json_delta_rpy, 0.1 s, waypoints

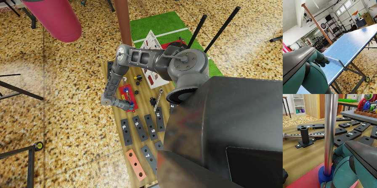R 279 -304 38, -31 -39 -87, -81 58 2, 37, tips 15 20 124, 24 72 126, 6 72 125, -10 43 56. L 499 341 505, 39 -1 -92, -92 0 -39, 96, tips 15 12 123, 21 -106 124, 4 -106 125, -13 -107 122. Base. Head -85 68. Camera 165 -57 891, 3 -37 -93, -100 -9 0

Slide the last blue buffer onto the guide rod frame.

{"right": {"position": {"x": -0.1, "y": 0.0, "z": -5.3}, "rotation": {"roll": 0.0, "pitch": -0.2, "yaw": 0.0}, "grip": 0.24, "thumb": {"thumb_x": 1.2, "thumb_y": 17.8, "thumb_z": -3.9}, "index": {"index_x": -1.1, "index_y": -10.0, "index_z": -1.9}, "middle": {"middle_x": 0.6, "middle_y": -8.3, "middle_z": -2.5}, "ring": {"ring_x": 0.0, "ring_y": -0.8, "ring_z": 0.3}}, "left": {"position": {"x": 0.0, "y": 0.2, "z": -0.8}, "rotation": {"roll": -0.1, "pitch": 0.2, "yaw": 0.4}}, "base": {"forward": 0.3, "left": 0.1, "turn_left": 0.0}, "head": {"pan": 0.4, "tilt": -0.1}}
